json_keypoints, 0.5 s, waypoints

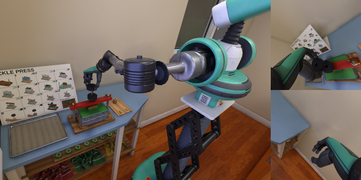R 446 -217 153, -1 0 -100, 98 18 0, 18, tips 15 30 125, 24 63 125, 6 63 126, -10 40 66, -21 39 60. L 433 469 256, -5 21 -98, -97 -25 0, 47, tips 14 -16 124, 24 -78 125, 6 -78 125, -10 -43 56, -22 -42 51. Base. Camera -253 808 718, 60 -61 -52, -63 -76 15
{"right": {"points": [447.1, -217.4, 273.5, 427.8, -220.4, 153.6, 464.9, -213.5, 153.4], "thumb": [14.8, 30.4, 124.6], "index": [23.9, 63.2, 125.2], "middle": [6.0, 63.0, 125.5], "ring": [-9.9, 40.2, 65.9], "little": [-21.1, 38.7, 59.9]}, "left": {"points": [439.4, 443.6, 373.0, 400.5, 460.2, 255.8, 465.5, 477.3, 255.9], "thumb": [14.4, -15.7, 124.2], "index": [24.0, -77.7, 125.4], "middle": [5.5, -78.1, 125.3], "ring": [-9.8, -42.6, 56.0], "little": [-22.0, -41.8, 50.6]}, "base": [0.0, 0.0, 0.000]}

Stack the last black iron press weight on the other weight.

{"right": {"points": [446.6, -217.7, 273.6, 427.3, -220.7, 153.7, 464.5, -213.7, 153.5], "thumb": [14.8, 29.8, 124.6], "middle": [6.0, 63.6, 125.5], "ring": [-9.9, 40.3, 65.7], "little": [-20.8, 38.6, 60.0]}, "left": {"points": [437.0, 438.7, 365.2, 405.3, 457.2, 248.0, 455.8, 470.6, 248.1], "thumb": [15.9, -38.7, 119.2], "index": [22.6, -65.4, 123.5], "middle": [6.5, -65.1, 122.3], "ring": [-9.9, -42.4, 56.2], "little": [-21.5, -41.4, 51.4]}}
